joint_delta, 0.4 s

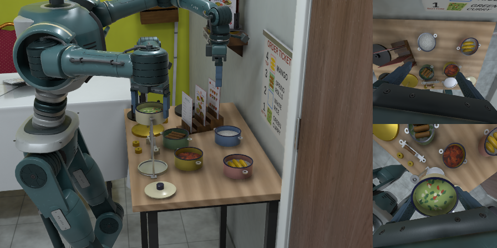R joints 94 26 -97 126 -90 83 32, 301 -48 208, -1 1 -100, 93 -37 -1, 95. L joints 106 26 -107 83 -74 82 -128, 518 117 266, 0 -1 -100, -3 -100 1, 110. Torso joints 457. Base. Camera 463 -1502 812, -3 91 -41, 100 3 -1

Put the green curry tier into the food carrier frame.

R485499486497477491501492 L500500500499500500500500 B500500500
